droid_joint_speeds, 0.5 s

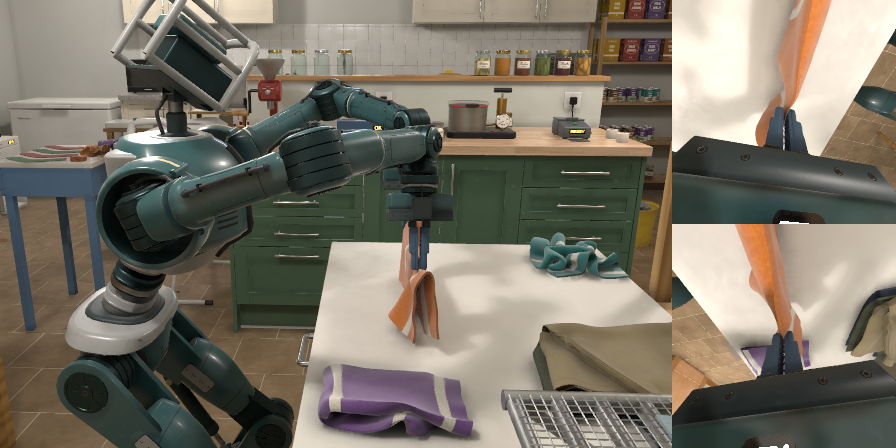R joints 113 23 -105 88 -76 100 -31, 482 -136 948, 0 -27 -96, 100 3 0, 4. L joints 120 29 -113 91 116 -83 -33, 480 128 949, 0 0 -100, -100 -3 0, 4. Torso joints 277. Base. Camera 392 -1148 1312, -5 96 -28, 100 5 0

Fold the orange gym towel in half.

[-0.05, -0.11, 0.03, -0.28, -0.14, -0.04, -0.67, 0.99, 0.16, 0.07, -0.07, 0.27, 0.08, 0.07, 0.65, 0.99, -0.001, 0.000, 0.000, 0.000]
